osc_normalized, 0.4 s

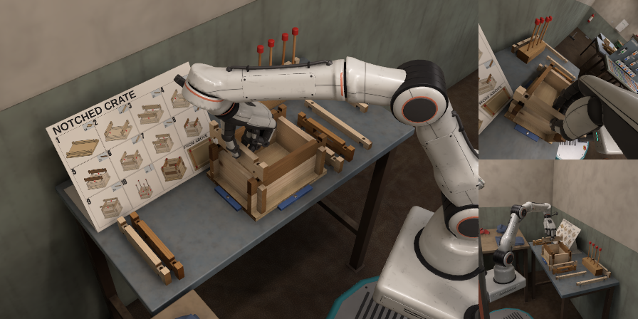R 603 100 985, 3 8 -100, -34 -94 -8, 10, tips 21 51 176, 34 83 178, 9 83 178, -15 61 79, -31 60 72. Base. Camera 133 920 1925, 35 -60 -72, -87 -50 0

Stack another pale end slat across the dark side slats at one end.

[0.005, -0.002, -0.041, -0.017, 0.001, 0.000, 1.00, -0.009, -0.005, -0.002, 0.000, 0.000, 0.000, 0.000, 0.000, 0.000, 0.000, 0.000, 0.000, 0.000, 0.000, 0.000, 0.000, 0.000, 0.000]
